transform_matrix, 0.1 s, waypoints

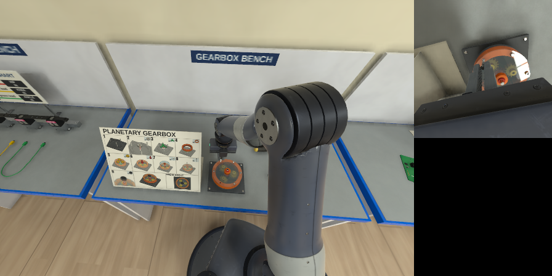R 369 320 103, 0 0 -100, 49 -87 0, 8. Base. Camera 6 192 751, 53 30 -80, 49 -87 0
matrix: 0.873 0.487 0.001 0.369 0.487 -0.873 0.005 0.320 0.003 -0.004 -1.000 0.103; gripper: 0.008
base: 0.000 0.000 0.000

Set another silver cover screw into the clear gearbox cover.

matrix: 0.876 0.482 0.001 0.369 0.482 -0.876 0.006 0.320 0.004 -0.005 -1.000 0.098; gripper: 0.000
base: 0.000 0.001 0.000
